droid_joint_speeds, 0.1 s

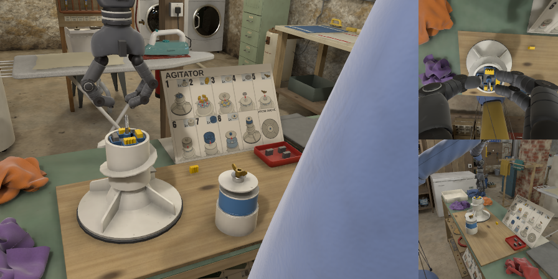R joints 126 26 -124 104 -66 27 -91, 765 -114 280, 1 1 -100, -25 -97 -1, 26, tips 0 -26 159, 15 23 160, -15 24 161. Torso joints 671. Camera 64 217 576, 68 -58 -44, -63 -77 5

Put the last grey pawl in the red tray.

[-0.04, -0.02, 0.14, 0.00, -0.14, 0.00, 1.64, 0.83, 0.000, 0.000, 0.000, 0.000, 0.000, 0.000, 0.000, 0.000, 0.000, -0.003]
